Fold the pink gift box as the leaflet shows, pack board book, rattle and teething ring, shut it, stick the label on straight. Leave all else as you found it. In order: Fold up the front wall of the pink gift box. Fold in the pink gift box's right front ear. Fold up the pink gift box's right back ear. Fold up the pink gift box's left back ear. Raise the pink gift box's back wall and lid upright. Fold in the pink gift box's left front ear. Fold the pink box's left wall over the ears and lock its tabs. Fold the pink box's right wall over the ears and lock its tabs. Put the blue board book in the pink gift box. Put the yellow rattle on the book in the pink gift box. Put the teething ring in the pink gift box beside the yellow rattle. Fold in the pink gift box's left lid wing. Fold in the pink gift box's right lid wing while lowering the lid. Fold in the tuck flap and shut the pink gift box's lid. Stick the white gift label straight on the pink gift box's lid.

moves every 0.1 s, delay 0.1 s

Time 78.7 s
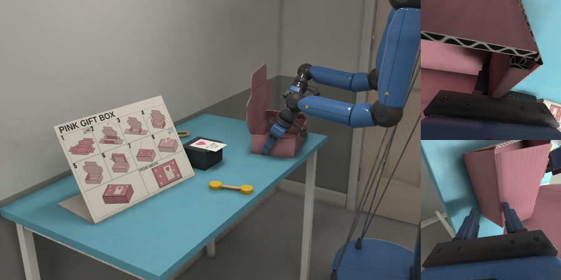C521 R571658732455572447475433430049e663615718 L543672672456588518464501407014e631616613

R490504483518501494503
R493505486518501493500
R495504490515500494500
R496503495508500497500
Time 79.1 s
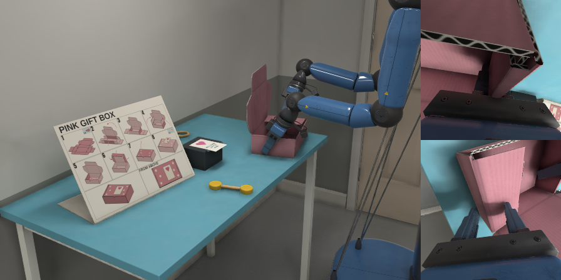C521 R568658725460587470470457415053e665616714 L543672672455588518464500407014e631616613

hold
hold
hold
hold
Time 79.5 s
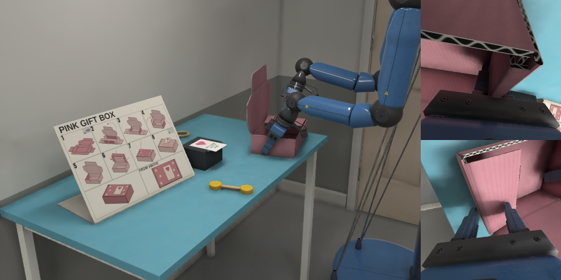C521 R568658724462590477469464412053e664616713 L543672672455588518464500407014e631616613

hold
hold
hold
hold
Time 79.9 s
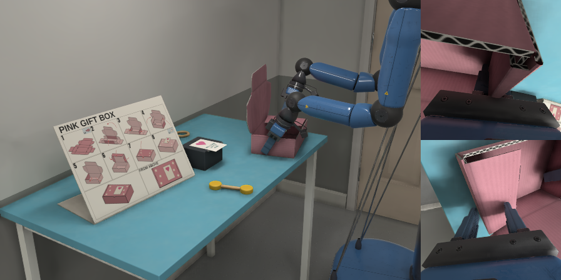C521 R568658724462590476469464412053e664616713 L543672672455588518464500407014e631616613

hold
R496502500505500498500 L498514499501501502490
R494501498510501497500
R492500497512501497500
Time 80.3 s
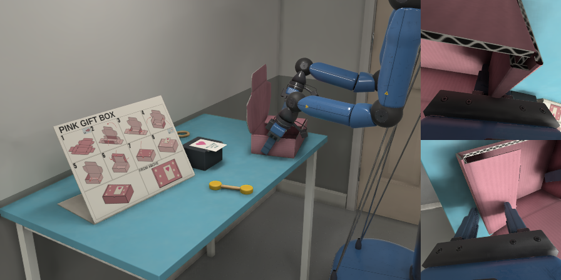C521 R568658724463591479468467411053e664616713 L543672672455588518464500407014e631616613

R493501498512501496497
R494505499512501495500
R495509499513500495491
R496512500512500496500 L498514500502501502500
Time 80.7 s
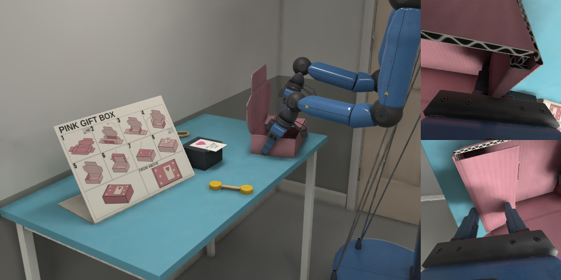C521 R566658723469595497465486407053e662616712 L543672672455588517464500407013e631616613

R496515499508499497491
R497519500503499498500
R497522500500499500496
R496522501500499504500
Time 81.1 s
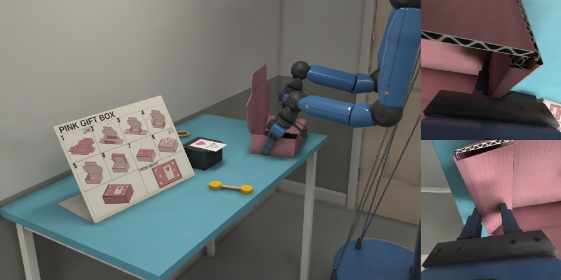C521 R566662725473596512465502406039e660615711 L543672672455588517464500407013e631616613

R493526503501500509500
R490531505502499512500
R488535507503499513490
R494505503498500497490 L495504502500500499500
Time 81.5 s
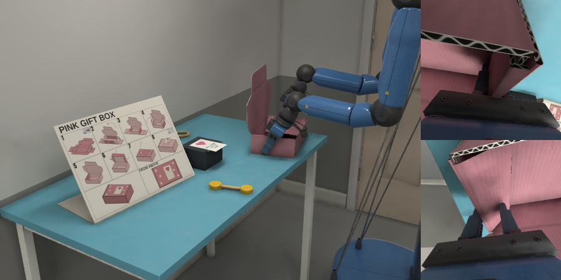C521 R566661726461590517465502407037e666616711 L543672672455588517464500407013e630616614

R494506499495500491490
hold
R498505495498499501494
L502504503
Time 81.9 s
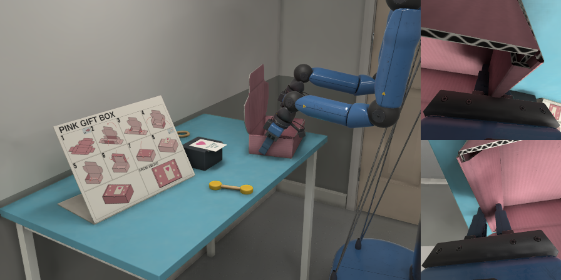C521 R564661727464592517464504407022e665616711 L541672672456588516465499406013e631617613

R499505495
R498505496499500500506 L501505504
L502507504502501501500
R498507495499500501508 L502509504
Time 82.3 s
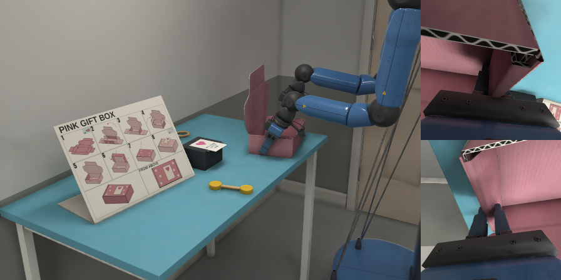C521 R565661727463591517465503406019e665616711 L541672672456588516465499406013e630616614

R497511495499500502500 L502511504502501502500
R496515495498500503509 L502512504
R496519499499500503500 L502512504503500502500
R496524500498500503500
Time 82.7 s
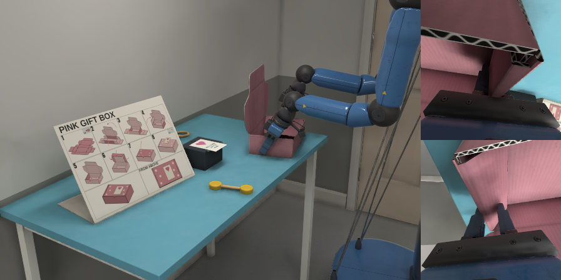C521 R564661726460590517465502406029e666616711 L541672672456588516465499406013e629616614

R495528500498499503500 L502512504
R494532500498499503500
R493537500497499503500
R495504503499500498500 L496504503500500499500
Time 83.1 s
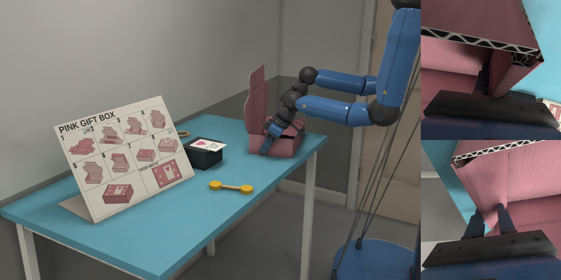C521 R564661726455587519464502407029e668616710 L541672672456588516465500406013e629616615

hold
hold
R500504499
hold
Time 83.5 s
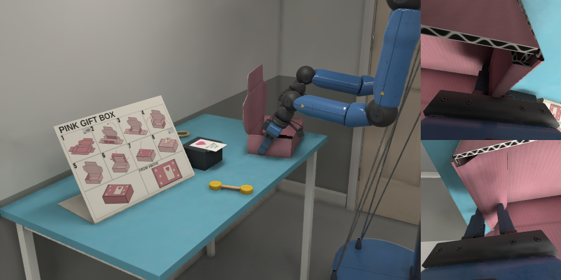C521 R562661727457588519464503407028e667616711 L540672672456589516465499406013e629616614

hold
hold
R500504499494500502503 L502505500500501501500
R499503498488499505500 L503507500
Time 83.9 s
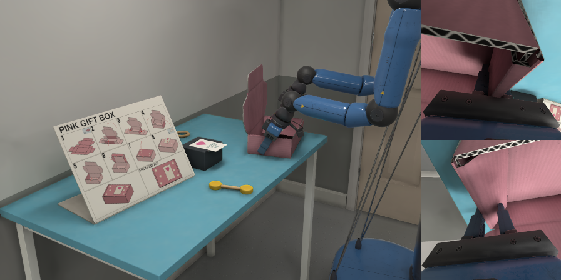C521 R562661727456588519465502407028e667616711 L540672672456589516465500406013e629616615

R499503497486499505500 L504509500501501502500
R499504497487499504500 L504511500502501503500
R499508497491500503500 L505511499
R499512497
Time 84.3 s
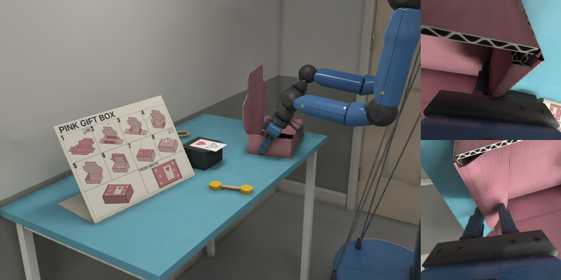C521 R562661727450587503466484407033e670616711 L540672672456589516465499406013e629616615

R499511497
hold
hold
hold
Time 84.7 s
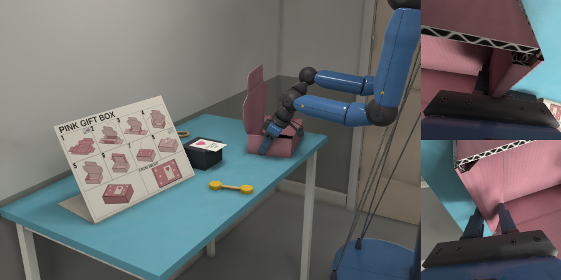C521 R562663727449586501466481408032e670616711 L540672672456589516465499406013e629616615

R498510497505500498500
R498516498512500497500
R498519499511500497500
R498518500508500498500
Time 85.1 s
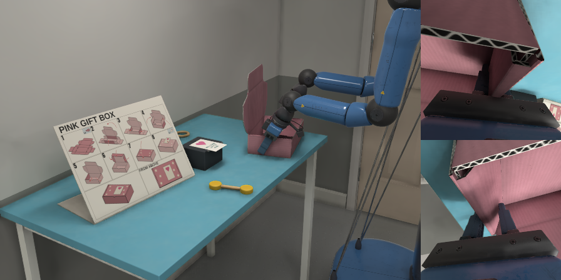C521 R562665727451586510465491407032e670616711 L540672672456589516465499406013e629616615

R499513499
hold
hold
hold
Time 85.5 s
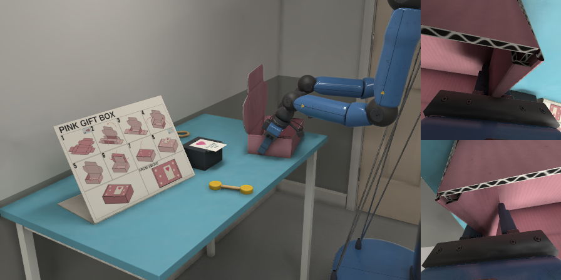C521 R561669727452586517465499406033e669616710 L540672672456589516465499406013e629616615

R500505500501500499490 L504511500
R501506502502500498490 L503510500
R501506503503500498490 L502510500
R502506505 L501510500
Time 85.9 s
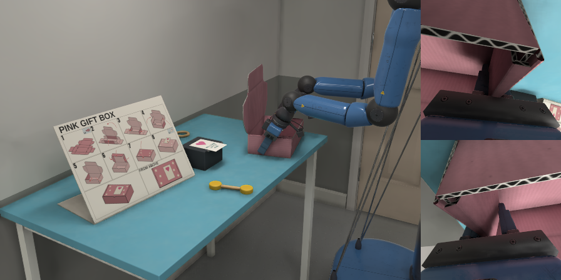C521 R562670727453586518465501406032e669616710 L540672672456589516465499406013e629616615

R502507506501500499490 L501509501
R503506507497500500490
R503506507495501500490
R503506507496501500490
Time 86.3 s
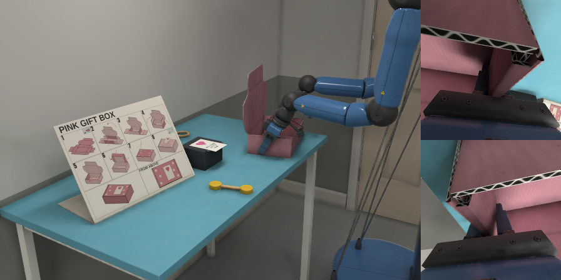C521 R562669728450586513466495406022e670616711 L540672672456589516465500406013e629616615

R502506505503501498490
R501506504508500496491
R501506503507500496491
R501506504504501497491
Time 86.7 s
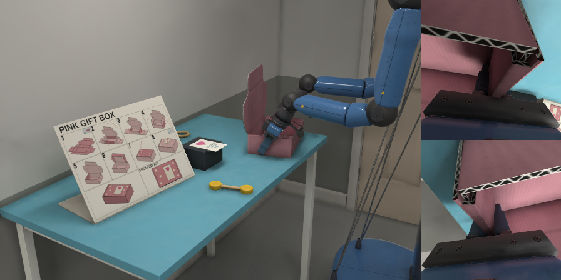C521 R562669729451586513466495406018e670616711 L540672672456589516465500406013e629616615

hold
hold
hold
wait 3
R502506505501501498500
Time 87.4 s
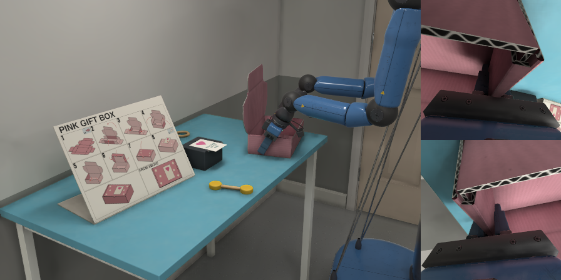C521 R562669729451586514466495406017e670616711 L540672672456588516465500406013e629616615

R502506506499501499500
R502506506498501500500
R502506506497500500500
R502506505501500498500
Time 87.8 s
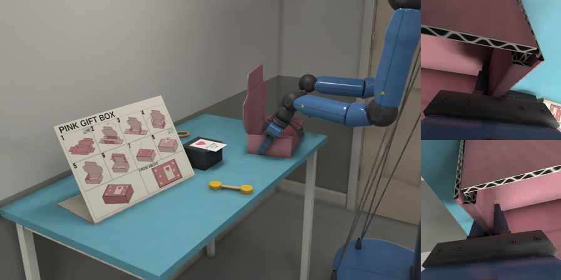C521 R562669729450586512466493406016e670616711 L540672672456588516465500406013e629616615

R501506503506501497500
R501506502506500497500
hold
hold
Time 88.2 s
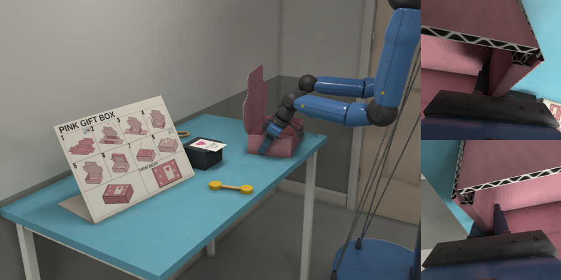C521 R562669729451586515465497406016e670616711 L540672672456588516465499406013e629616615

R501506503499500499500
R502506504497500500500
R502506505496500501500
R502506505496500501500
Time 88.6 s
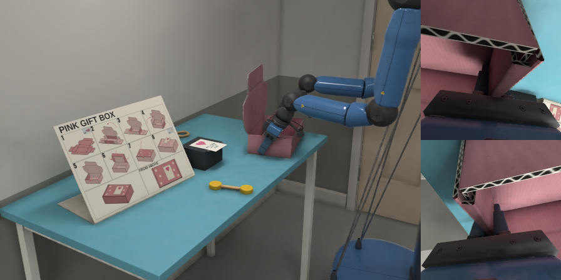C521 R562669729451586513465495406015e670616711 L540672672456588516465500406013e629616615

R501506504500500499500
R501506502505500498500
R501506502504500498500
hold
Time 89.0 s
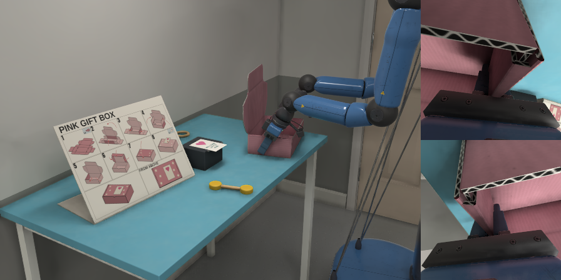C521 R562669729451586515465497406014e670616711 L540672672456588516465500406013e629616615

hold
R501506502499500499500
R501506503496500500500
R502506504495500501490
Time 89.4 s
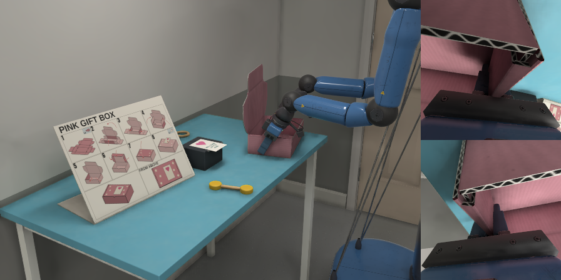C521 R562669729451586516465497406014e670616711 L540672672456588516465499406013e629616615

R502506505494500501500
R501506503498500499500
R501506502503500497500
R500506501503500498500
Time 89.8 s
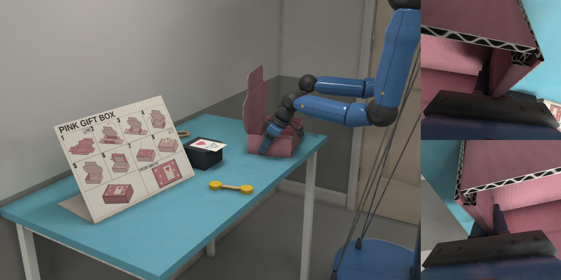C521 R562669729451586515465496406014e670616711 L540672672456588516465500406013e629616615

hold
hold
hold
hold
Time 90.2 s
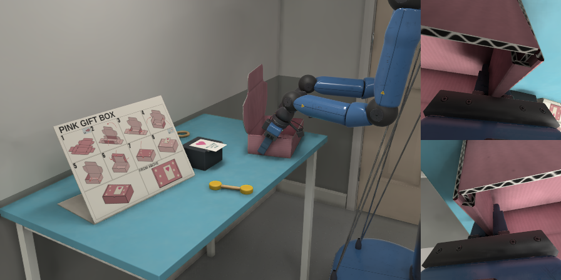C521 R562669729452586516465498406013e670616711 L540672672456588516465499406013e629616615

R501506501500500499509
hold
R501510501
R500515501
R501518500500500498509
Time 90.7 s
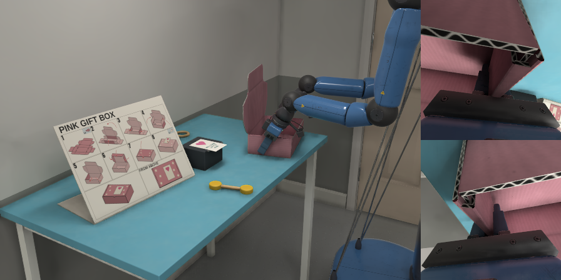C521 R562670729451586517465499406015e670616711 L540672672456588516465499406013e629616615

R501520500
R500522501
R500524501
R500524501
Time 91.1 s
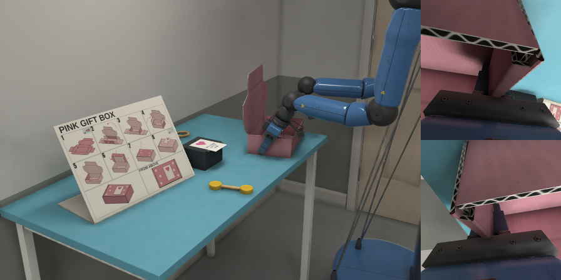C521 R562672729453587516466499406015e668616711 L540672672456588516465499406013e628616615

hold
hold
hold
hold
R498523501
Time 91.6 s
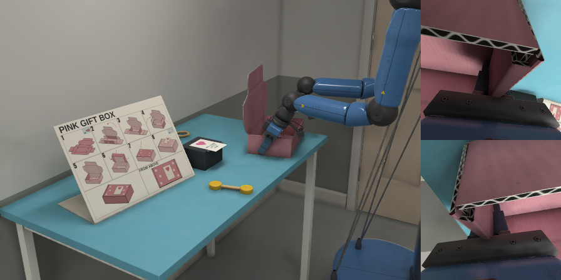C521 R563672729455588516466499406015e667616711 L540672672456588516465499406013e628616615

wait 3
R498516501501500503490
R498510501
R498504501
R498499500
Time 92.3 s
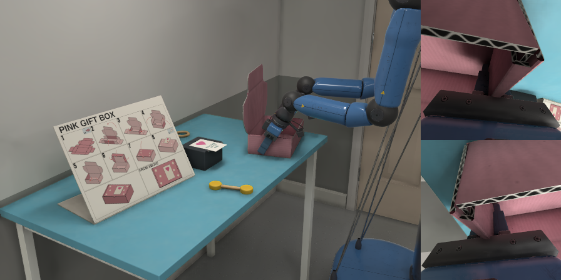C521 R563672729455588515466499406014e668616711 L540672672456588516465499406013e629616615

hold
R497498499
hold
hold
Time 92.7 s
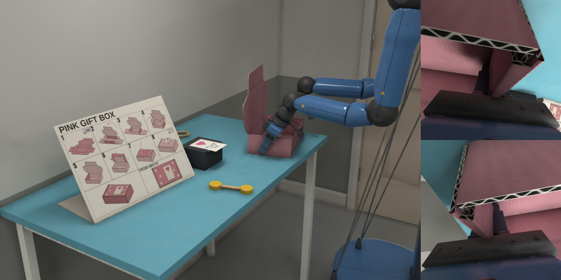C521 R563672729455588516465499406013e668616711 L540672672456588516465500406013e629616614

hold
R497500500501500503509
hold
R497505500
R497511500
R498517501
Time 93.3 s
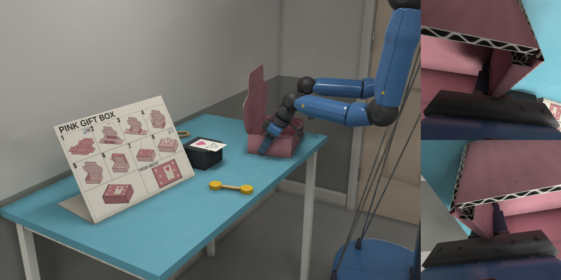C521 R563672729455588516465499406014e668616711 L540672672456588516465499406013e629616615

R498522501
R499523501
hold
hold
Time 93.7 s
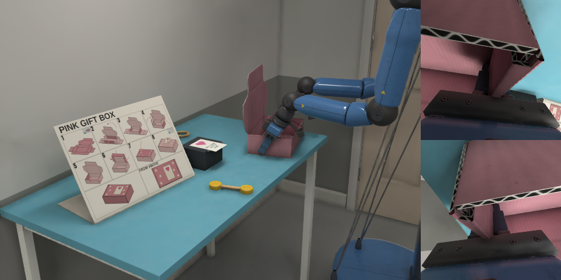C521 R563672729454587516465499406014e668616711 L540672672456588516465499406013e628616615

R499523501500500502509
R498524501
hold
hold
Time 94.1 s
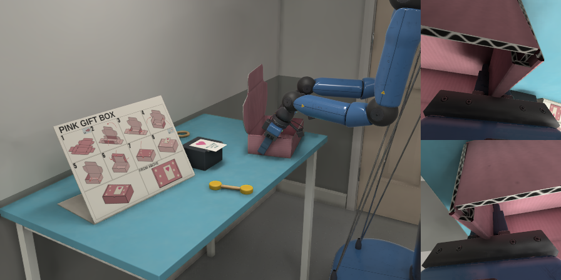C521 R563672729454588516465499406014e668616711 L540672672456588516465499406013e628616615

hold
R498523501
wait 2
R498516501501500503490
R498510501
R498504500
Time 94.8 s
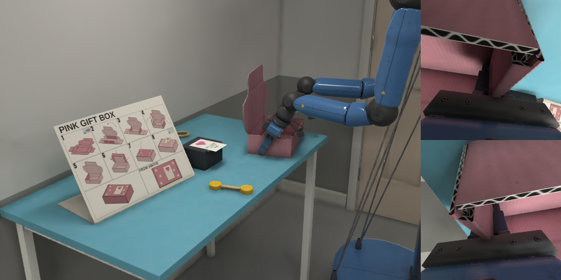C521 R563672729455588516465499406014e668616711 L540672672456588516465500406013e628616615

R498499500502500503510
R498498500501500503506
hold
hold
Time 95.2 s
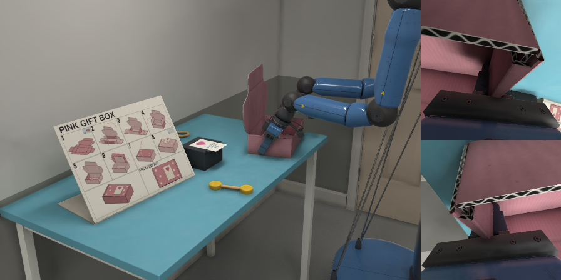C521 R563672729455588516465499406013e668616711 L540672672456588516465500406013e629616614

hold
R499503500
hold
hold
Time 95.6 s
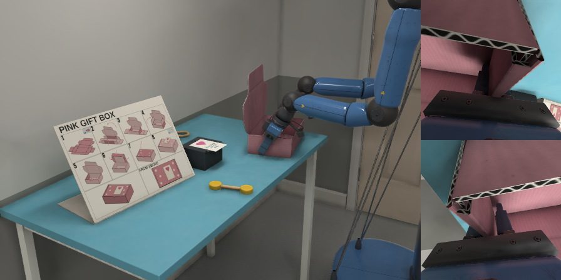C521 R562671729453587516465499406024e669616711 L540672672456588516465500406013e629616615

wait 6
R500503501500500500497
R500503501500500500496
hold
hold
